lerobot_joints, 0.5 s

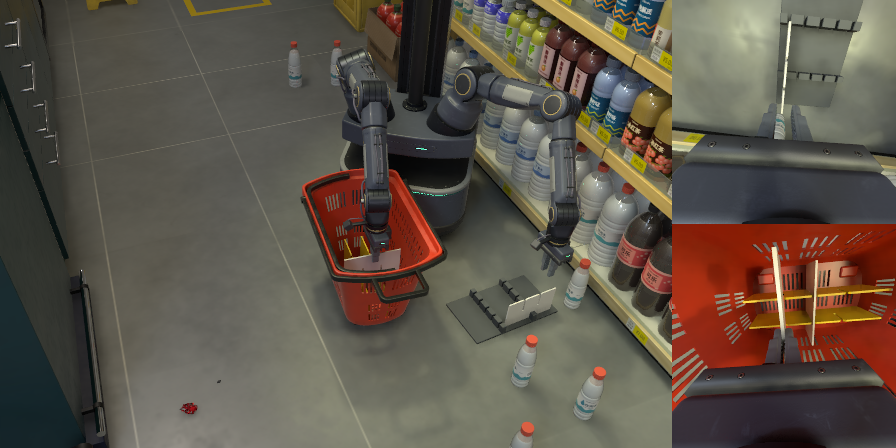R joints -25 84 -23 54 5 50 77, 596 -9 241, 0 0 -100, -87 -50 0, 3. L joints 46 63 16 64 -41 48 -65, 492 515 217, 0 0 -100, -77 -63 0, 20. Torso joints 33. Base. Camera 2052 240 1664, -73 -19 -66, -25 97 0
{"right_j1.pos": -24.9, "right_j2.pos": 84.1, "right_j3.pos": -22.8, "right_j4.pos": 53.9, "right_j5.pos": 5.0, "right_j6.pos": 49.8, "right_j7.pos": 77.3, "right_grip.pos": 3, "left_j1.pos": 46.3, "left_j2.pos": 63.1, "left_j3.pos": 15.5, "left_j4.pos": 63.8, "left_j5.pos": -40.8, "left_j6.pos": 47.6, "left_j7.pos": -64.8, "left_grip.pos": 18, "t1.pos": 32.7, "forward.pos": 0.0, "left.pos": 0.0, "turn_left.pos": 0.0}

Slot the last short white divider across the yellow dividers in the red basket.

{"right_j1.pos": -23.7, "right_j2.pos": 88.4, "right_j3.pos": -22.6, "right_j4.pos": 51.5, "right_j5.pos": 5.2, "right_j6.pos": 47.8, "right_j7.pos": 77.7, "right_grip.pos": 0, "left_j1.pos": 44.5, "left_j2.pos": 75.9, "left_j3.pos": 15.0, "left_j4.pos": 53.8, "left_j5.pos": -43.5, "left_j6.pos": 45.0, "left_j7.pos": -63.2, "left_grip.pos": 18, "t1.pos": 30.4, "forward.pos": 0.1, "left.pos": 0.2, "turn_left.pos": 0.0}
